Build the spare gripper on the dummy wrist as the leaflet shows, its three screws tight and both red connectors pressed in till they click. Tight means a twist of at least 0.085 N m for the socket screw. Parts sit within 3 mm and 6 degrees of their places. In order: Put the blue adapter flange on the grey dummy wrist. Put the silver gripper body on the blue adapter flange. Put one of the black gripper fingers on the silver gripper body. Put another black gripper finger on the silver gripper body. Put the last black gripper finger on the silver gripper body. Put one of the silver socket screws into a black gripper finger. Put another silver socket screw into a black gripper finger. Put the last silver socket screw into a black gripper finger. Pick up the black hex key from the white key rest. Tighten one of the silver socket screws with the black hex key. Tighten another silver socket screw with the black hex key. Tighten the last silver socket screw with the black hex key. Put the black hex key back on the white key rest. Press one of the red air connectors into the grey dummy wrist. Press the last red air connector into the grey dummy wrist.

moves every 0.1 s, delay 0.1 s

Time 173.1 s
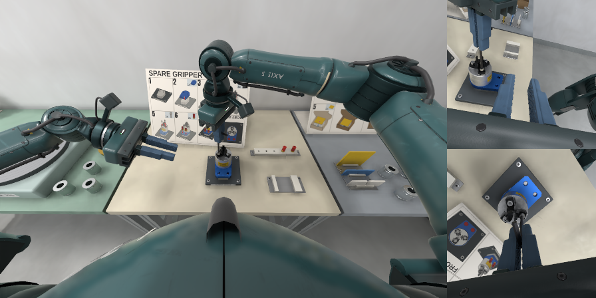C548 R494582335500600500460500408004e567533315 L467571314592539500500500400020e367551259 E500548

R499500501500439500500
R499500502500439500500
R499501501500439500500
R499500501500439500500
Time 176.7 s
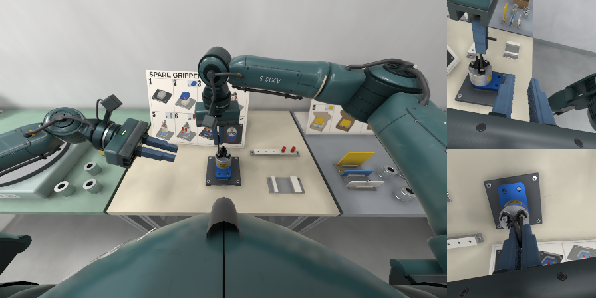C548 R494585334500600500400500503004e566533315 L467572314592539500500500400020e367551259 E500548

R499500501500561500500
R499500501500561500500
R499500501500560500500
R499500501500557500500
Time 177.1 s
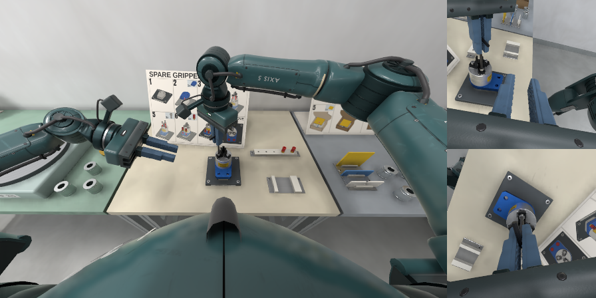C548 R493585334501600500438500579004e566533315 L467572314592539500500500400020e367551259 E500548

R500500501500537500500
hold
hold
hold
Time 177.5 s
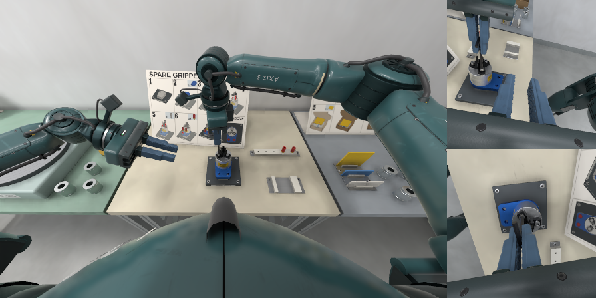C548 R493585335501600500488500599004e565532315 L467572314592539500500500400020e367551259 E500548

R500499500500497500500
R500497500500495500500
R500496500500494500500
R500495500500491500500
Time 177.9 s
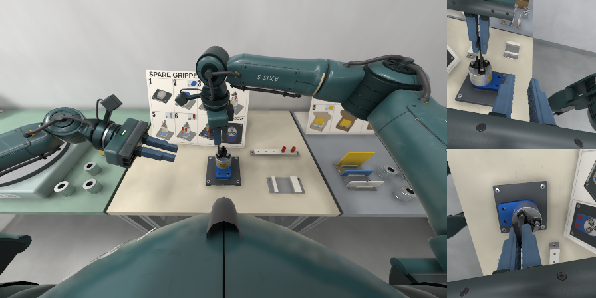C548 R493585335501600500484500599004e565532315 L467572314592539500500500400020e367551259 E500548

R500497500500473500500
R500499499500452500500
R501500499500441500500
R501500499500440500500
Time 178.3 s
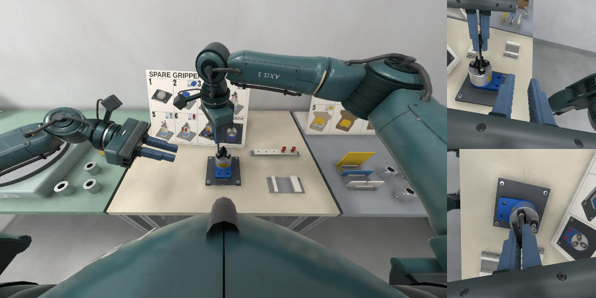C548 R493583334501600500448500586004e565532315 L467572314592539500500500400020e367551259 E500548

R502500499500439500500
R502501499501439500500
R502500500501439500500
R501500500500439500500
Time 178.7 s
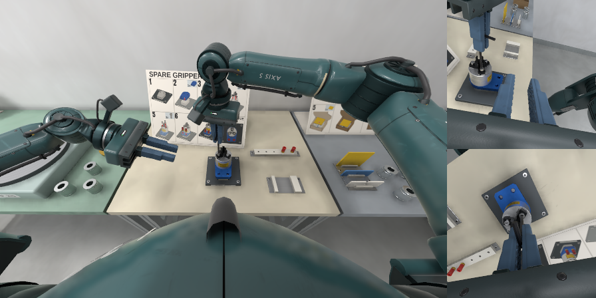C548 R494583334500600500401500515004e566533315 L467572314592539500500500400020e367551259 E500548

R501500500500439500500
R501500501500439500500
R501500501500439500500
R501500502500439500500
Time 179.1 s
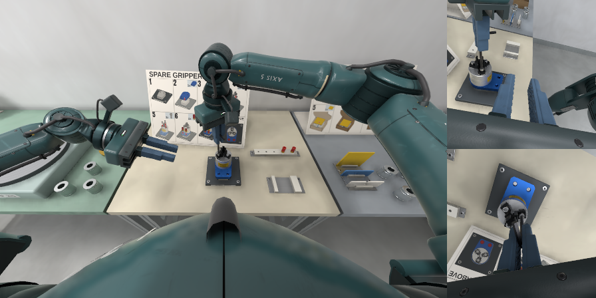C548 R494583334500600500425500433004e567534315 L467572314592539500500500400020e367551259 E500548

R501500502500439500500
R501500502500439500500
R500500501500440500500
R499500501500439500500
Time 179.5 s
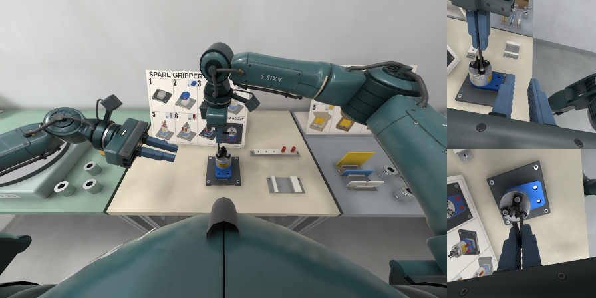C548 R494583335500600500503500400004e567535315 L467572314592539500500500400020e367551259 E500548

R499500501500439500500
R499500501500439500500
R499500501500439500500
R499500501500439500500
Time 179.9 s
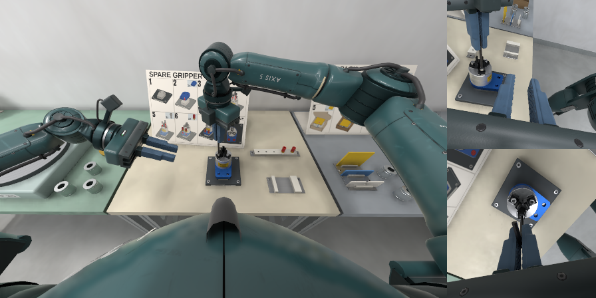C548 R494583335500600499579499439004e566535315 L467572314592539500500500400020e367551259 E500548

R498500500500439500500
R498500500500439500500
R498500499500439500500
R499500499500443500500
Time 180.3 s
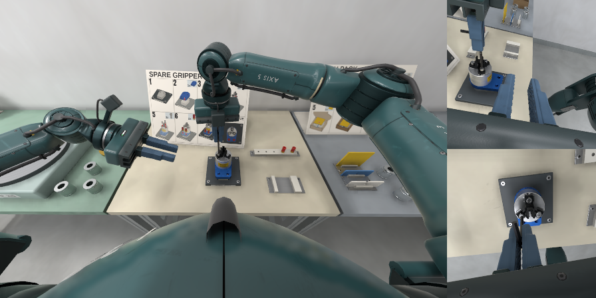C548 R493583336501600499598499522004e565536316 L467572314592539500500500400020e367551259 E500548

R499501499500464500500
R500502500500486500500
R500503500500498500500
R500503500500502500500
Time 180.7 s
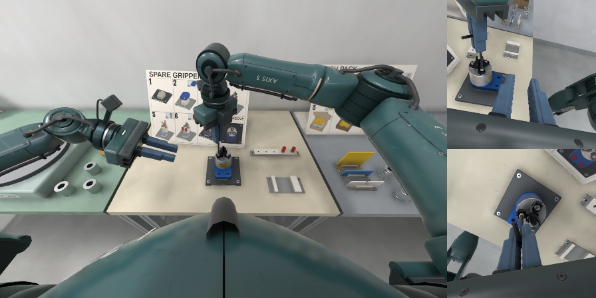C548 R493584335501600499572500570004e565536316 L467572314592539500500500400020e367551259 E500548

R500503500500505500500
R501503501500511500500
R501501501500530500500
R502501501500549499500
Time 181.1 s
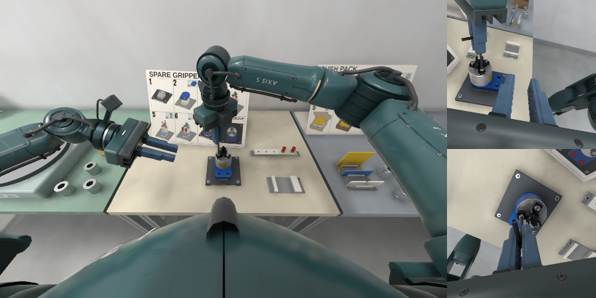C548 R493585335501600499577500564004e565537316 L467572314592539500500500400020e367551259 E500548

R502501500500558499500
R502500500500561499500
R502500500500561500500
R502500500500561500500
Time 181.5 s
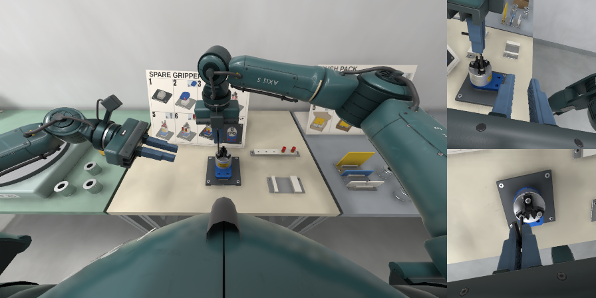C548 R494585336501600499600499492004e566537316 L467572314592539500500500400020e367551259 E500548

R502500499500561500500
R501500499500561500500
R501500499500561500500
R501500499500561499500
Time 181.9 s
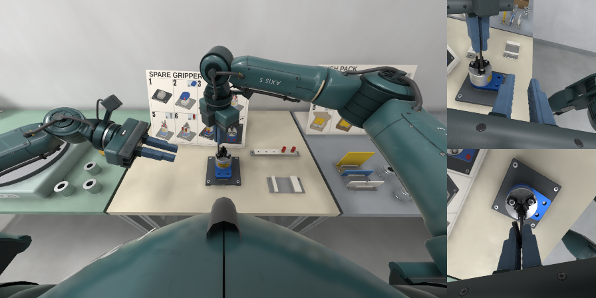C548 R494585335500600499557499418004e567537315 L467572314592539500500500400020e367551259 E500548

R500500499500561499500e502495499
R500500498500561500500
R500500498500561500500
R499500499500561500500
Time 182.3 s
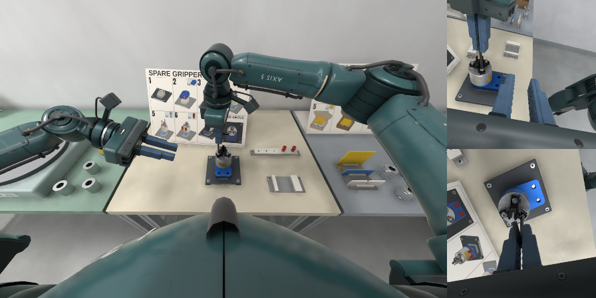C548 R494583335500600499473499404004e567534315 L467571314592539500500500400020e367551259 E500548

R499500499500561499500
R498500499500561499500
R498500500500561500500
R498500500500560500500
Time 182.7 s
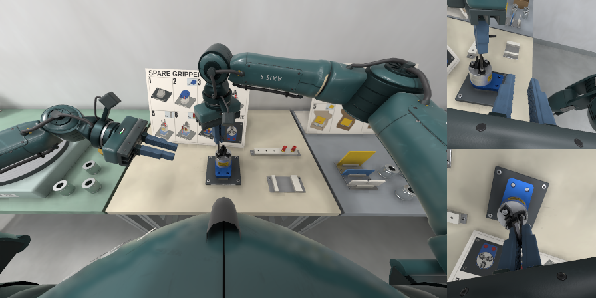C548 R494583334501600500408500460004e567533315 L467571314592539500500500400020e367551259 E500548

R498500500500561500500
R498500501500562500500
R499500501500561500500
R499500501501561500500
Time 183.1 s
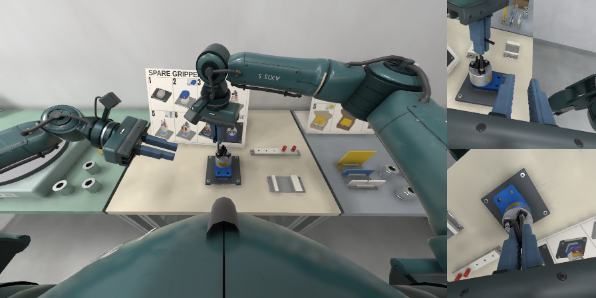C548 R493584334501600500411501545004e566532315 L467571314592539500500500400020e367551259 E500548

R499500501501561500500
R499500502500557500500
R500500501500536500500
R500500501500514500500
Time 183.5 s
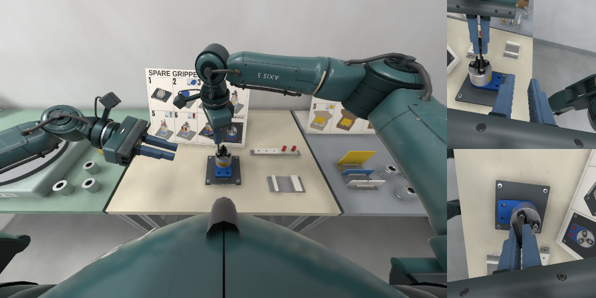C548 R493584335501600500476500597004e565532315 L467571314592539500500500400020e367551259 E500548

hold
hold
R500499500500497500500
R500497500500495500500
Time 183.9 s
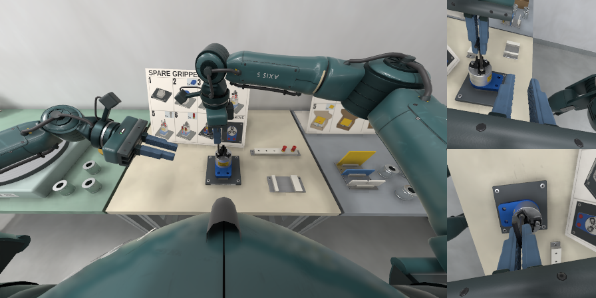C548 R493584335501600499488501599004e565531315 L467571314592539500500500400020e367551259 E500548

R500496500501494500500
R500495500501491500500
R500497499500472500500
R501499499499452500500
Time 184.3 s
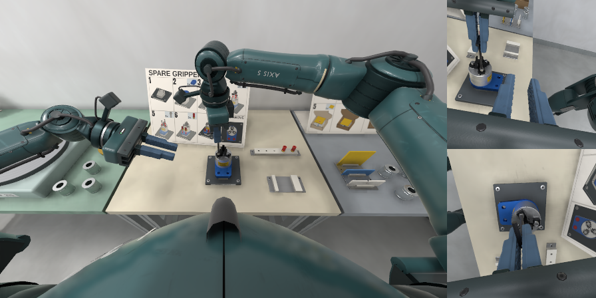C548 R493582335501600500479500598004e565531315 L467571314592539500500500400020e367551259 E500548

R501501498500442500500
R501501499500440500500
R502500499500440500500
R502500500500439500500
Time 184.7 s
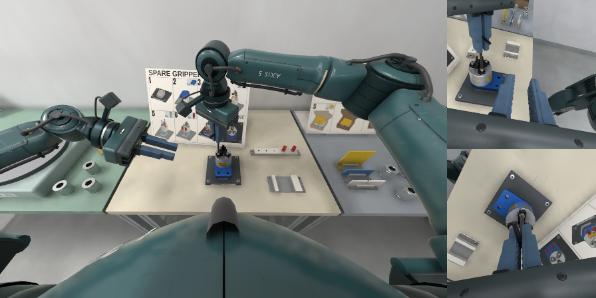C548 R493582334501600500417501556004e566532315 L467571314592539500500500400020e367551259 E500548

R502500500501439500500
R501500500500439500500
R501500500500439500500
R501500501500439500500
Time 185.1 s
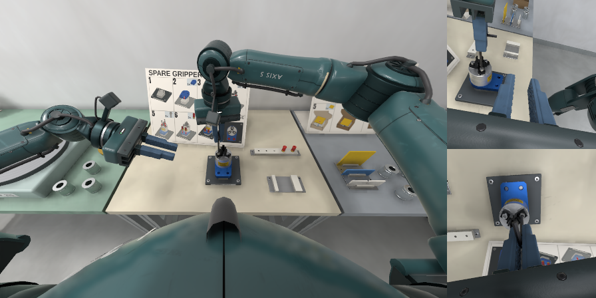C548 R494582334501600500404501472004e566533315 L467571314592539500500500400020e367551259 E500548

R502500501500439500500
R501500501500439500500
R501500502500439500500
R500500502500439500500
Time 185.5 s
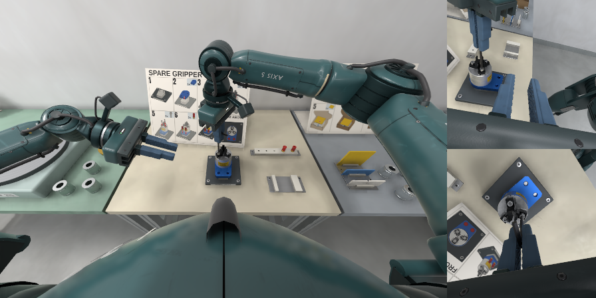C548 R494582335500600500461500408004e567534315 L467571314592539500500500400020e367551259 E500548

R500500501500439500500
R499500501500440500500
R499500502500440500500
R499500502499439500500
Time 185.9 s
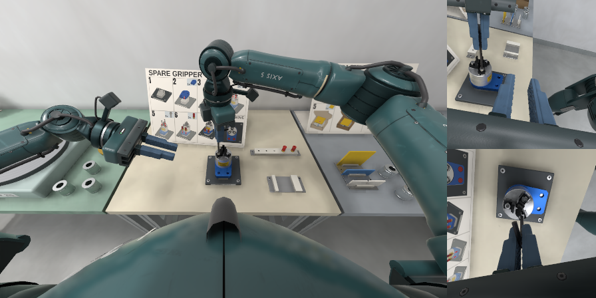C548 R494582335500600500545500411004e567535315 L467571314592539500500500400020e367551259 E500548

R499500501500438500500
R499500500500438500500
R498500500500439500500
R498500500500440500500
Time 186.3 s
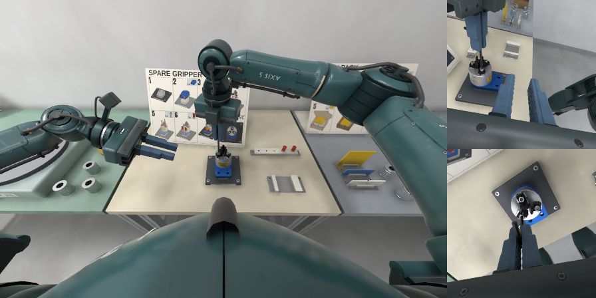C548 R494582336501600499598499479004e566535315 L467571314592539500500500400020e367551259 E500548

R499500499500439500500
R499500499500443500500
R499501499500463500500
R499502500
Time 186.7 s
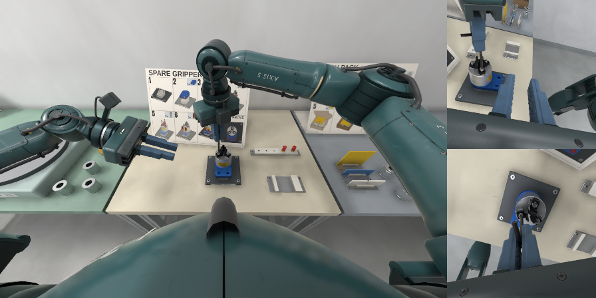C548 R493582335501600499580500560004e565536316 L467571314592539500500500400020e367551259 E500548

R500503500500499500500
R500503500500502500500
R501503500500505500500
R501502500500511500500
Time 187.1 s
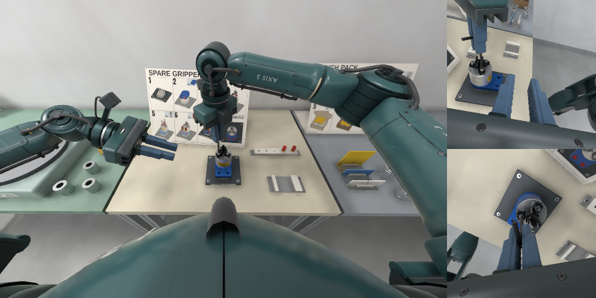C548 R493583335501600499573500569004e565536316 L467571314592539500500500400020e367551259 E500548

R501501501500528500500
R501501501500545499500
R502501501500554499500
R502501500500556499500
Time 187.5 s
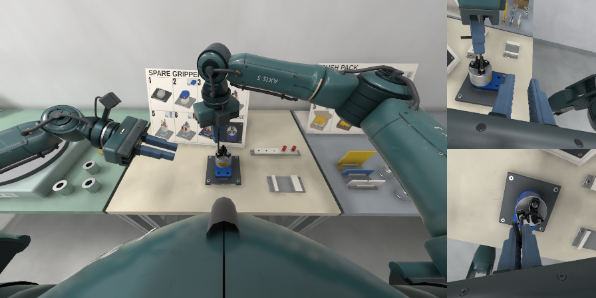C548 R493584336501600499593500537004e565537316 L467571314592539500500500400020e367551259 E500548

R502500500500557500500
R502500500500557500500
R502500499500557500500
R501500499500557500500
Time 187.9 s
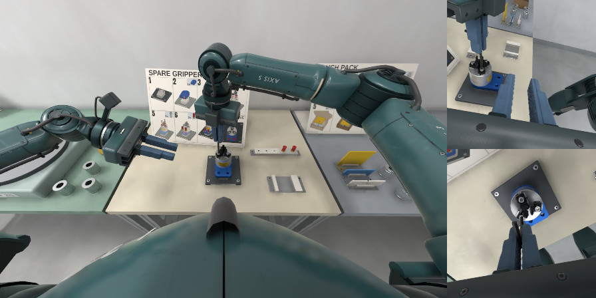C548 R494584336500600499591499458004e566536315 L467571314592539500500500400020e367551259 E500548

R501500499500556500500
R501500499500557500500
R501500499500557500500
R500500499500557499500
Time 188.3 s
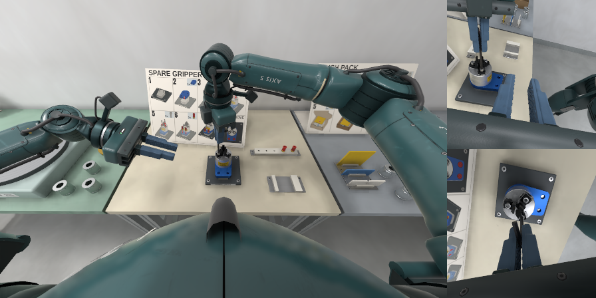C548 R494584335500600499531500405004e567536315 L467571314592539500500500400020e367551259 E500548

R500500499500557499500
R500500499500556500500
R499500499500556500500
R499500499500556500500
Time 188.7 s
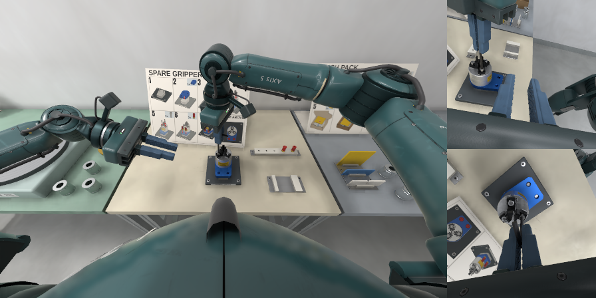C548 R494584335500600500452500412004e567536315 L467571314592539500500500400020e367551259 E500548

R499500499500557499500
R499500499500557500500
R499500500500557500500
R498500500500556500500e498494500
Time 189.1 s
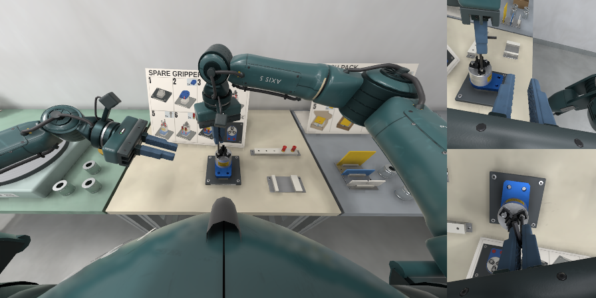C548 R494584334500600500403500475004e567536315 L467571314592539500500500400020e367551259 E500548

R498500500500556499500
R498500501500557499500
R499500501500557500500
R499500501500553500500
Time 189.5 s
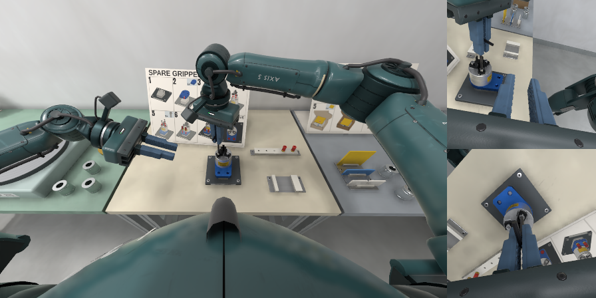C548 R493584334501600500415501553004e565533315 L467571314592539500500500400020e367550259 E500548

R500500501500534500500
R500500500500515500500
hold
hold
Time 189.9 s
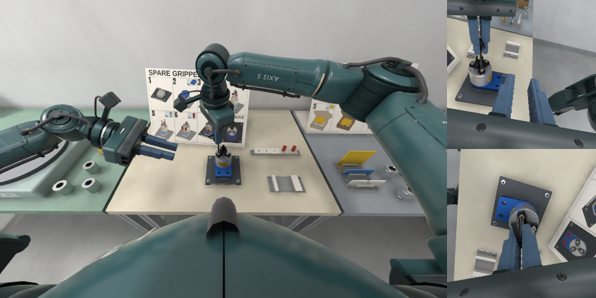C548 R493584334501600500452500588004e565533315 L467571314592539500500500400020e367550259 E500548

R500500500500492500500
R500500500500484500500
R500500500500487500500
R500499500
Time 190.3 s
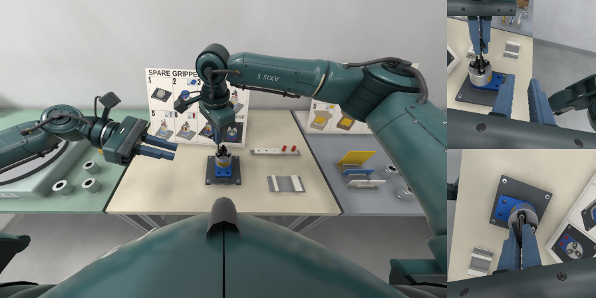C548 R493584334501600500443500582004e565533315 L467571314592539500500500400020e367550259 E500548

R500497500500499500500
R500495500
R500494500
R500493500
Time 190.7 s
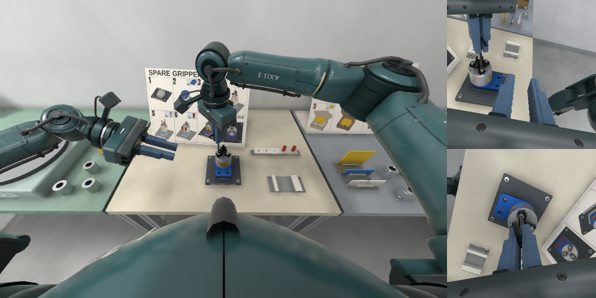C548 R493583334501600500439501579004e565533315 L467571314592539500500500400020e367550259 E500548

R500489500
R501485499500498500500
R504485499501492501500
R508487499502484503500
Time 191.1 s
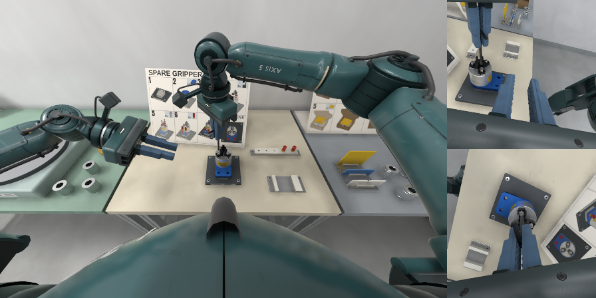C548 R493578334501600500438501579004e565531315 L467571314592539500500500400020e367550259 E500548

R515492498503471505500
R521496496505458507500
R525500495507450508500
R527501495510447508500
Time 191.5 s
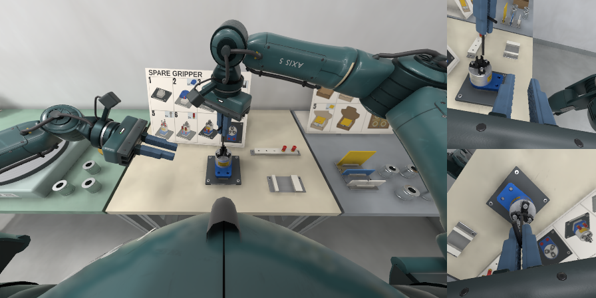C548 R499574333493600503413492548004e575531313 L467571314592539500500500400020e367550259 E500548

R527502495512447507500
R527503495514447506500
R527504495516447506500
R527505495518448505500
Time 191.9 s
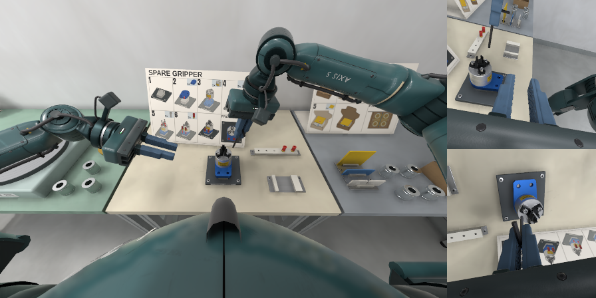C548 R508575331479598507403481483004e593537306 L467571314592539500500500400020e367550259 E500548

R527506495520448504500
R527507495522449504500 L501500500
R527507495524450503500 L509501503500501500500
R527507495526451503500e532507461 L520503505500502500500
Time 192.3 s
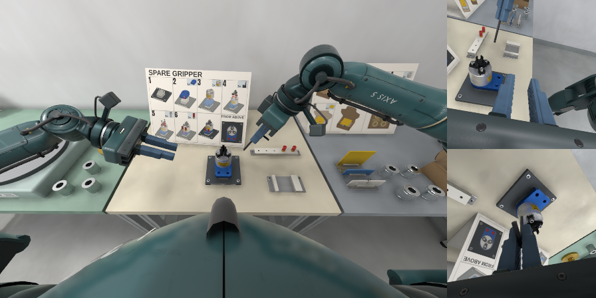C548 R521578329462592512452492412004e610544294 L467571314592539500500500400020e367551259 E500548

R527507495528453502500 L535506510500505500500
R526506495529455502500 L548507513500507500500
R525506495529458501500 L554508514500508500500
R525506496530460500500 L554508515500508500500
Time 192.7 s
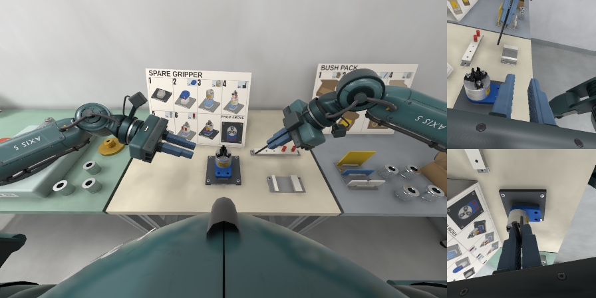C548 R532581327448584517517529406004e623547277 L481573318592539494493500400020e374558273 E500548

R524505495531462499500 L554508515501508500500
R523505495531464499500 L555508515501507501500
R520504496527469499500 L556509515500507501500e551506540
R515503498520478499500 L559509516500508500500e556505537
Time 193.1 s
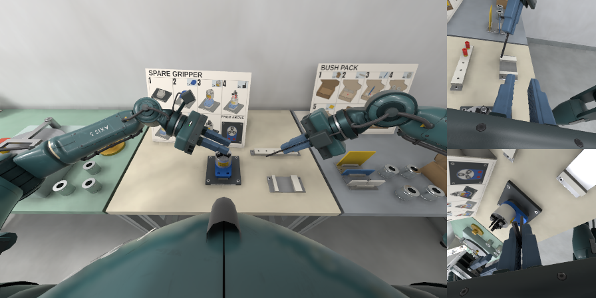C548 R542583325438575520558562448004e629546260 L503577325590539483482500402020e393566293 E500548

R509502499512487500500 L557509514501508500500
R503501499505494500500 L549510509501506500500
R501500500502498500500 L539510503500503500500
R499500500 L530510498500501500500
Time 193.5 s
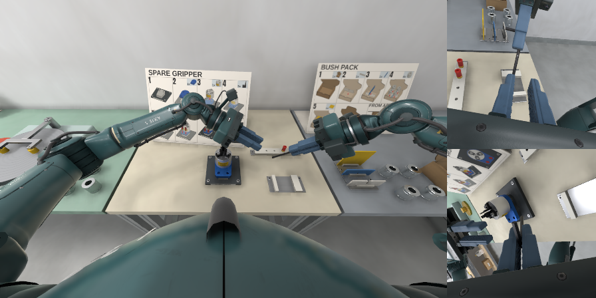C548 R546583324433571521567570475004e631544254 L526580330588539473470500404020e416567306 E500548

L522509496
L515507496
L508504498
hold
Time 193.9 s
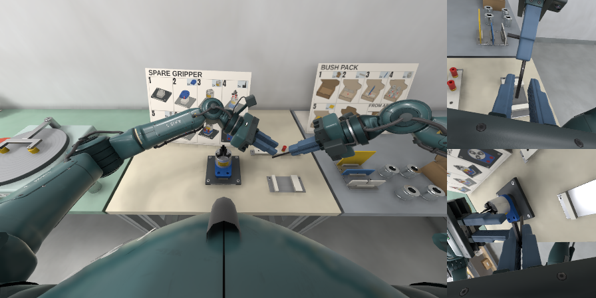C548 R546584324433571521567570476004e631544255 L537584329587539472469500405020e425569308 E500548

hold
L500500500
hold
L502500499
L504501498
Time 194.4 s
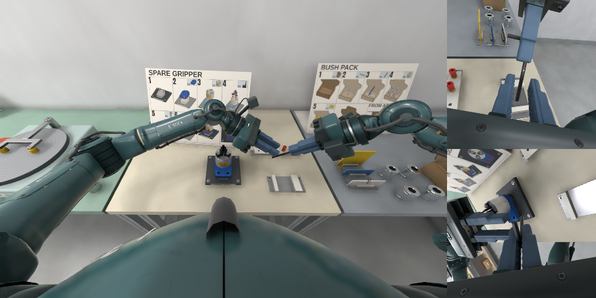C548 R546583324433571521567570476004e631544255 L538584329588539472470500405020e425569308 E500548

L508503497
L513505495
L514506495
L511505496
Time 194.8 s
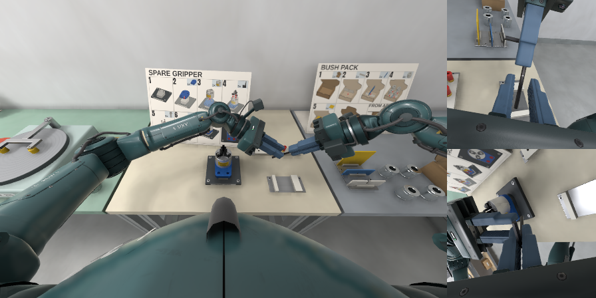C548 R546583324433571521567570476004e631545255 L542586327588539472469500405020e428570308 E500548

L506503498
hold
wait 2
L500499500500500499480
hold
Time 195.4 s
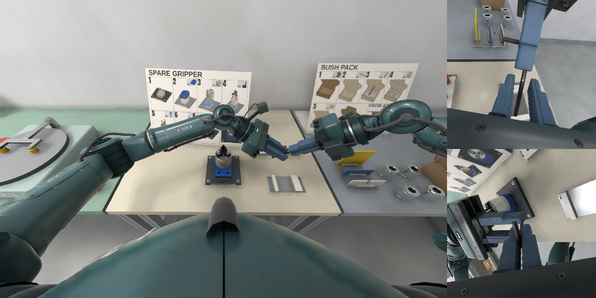C548 R546583324433571521567570476004e631545255 L544587327588539472470500405020e430570308 E500548

L500500500
hold
hold
hold
